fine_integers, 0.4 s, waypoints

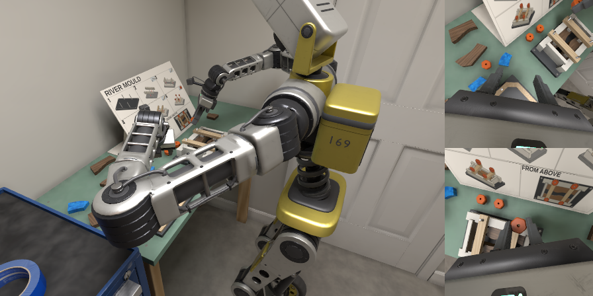R 488 -144 101, 39 23 -89, 51 -86 0, 30. L 427 156 135, 38 -45 -81, -77 -64 0, 65. Base. Camera -71 671 614, 39 -74 -55, -88 -48 2
48771,-14387,10123,-28357,-7845,-6787,2971,42671,15635,13480,24965,-11743,8141,6469,0,0,0

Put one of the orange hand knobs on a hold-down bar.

47307,-13702,9595,-28353,-7848,-6753,0,42692,15628,13490,24971,-11744,8142,6469,2,-2,-3
